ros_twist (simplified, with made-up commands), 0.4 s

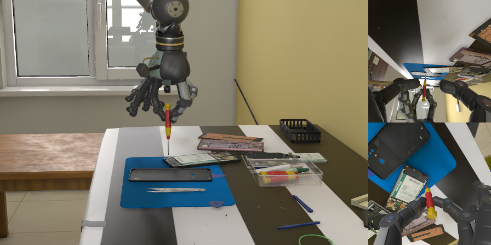R 340 100 805, -2 12 -99, -81 57 9, 6, tips 0 -12 144, 23 78 145, 0 11 146, -23 78 145. L 348 270 789, 0 -71 -71, 100 0 0, 29, tips 0 24 129, 23 -102 129, 0 -23 131, -23 -103 129. Base. Camera 321 -1054 1051, 4 97 -22, 100 -4 0

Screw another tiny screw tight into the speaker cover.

right_twist: {linear: {x: -0.003, y: 0.001, z: 0.000}, angular: {x: -0.02, y: 0.04, z: 2.16}}
right_gripper: {position: 0.000}
right_thumb: {thumb_x: 0.000, thumb_y: 0.000, thumb_z: 0.000}
right_index: {index_x: 0.000, index_y: 0.000, index_z: 0.000}
right_middle: {middle_x: 0.000, middle_y: 0.000, middle_z: 0.000}
right_ring: {ring_x: 0.000, ring_y: 0.000, ring_z: 0.000}
left_twist: {linear: {x: 0.000, y: 0.000, z: 0.000}, angular: {x: 0.00, y: 0.00, z: 0.00}}
left_gripper: {position: 0.029}
left_thumb: {thumb_x: 0.000, thumb_y: 0.000, thumb_z: 0.000}
left_index: {index_x: 0.000, index_y: 0.000, index_z: 0.000}
left_middle: {middle_x: 0.000, middle_y: 0.000, middle_z: 0.000}
left_ring: {ring_x: 0.000, ring_y: 0.000, ring_z: 0.000}
cmd_vel: {linear: {x: 0.000, y: 0.000}, angular: {z: 0.000}}
